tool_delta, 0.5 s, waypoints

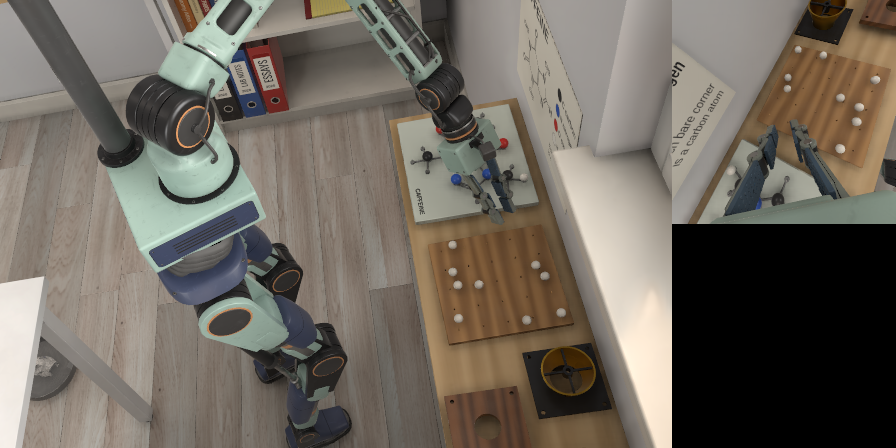R 130 1175 817, 35 87 -36, -72 0 -69, 24. Base. Camera 1260, -13 81 57, 99 16 0

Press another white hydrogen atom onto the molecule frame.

R580523565505500490500 B500500500
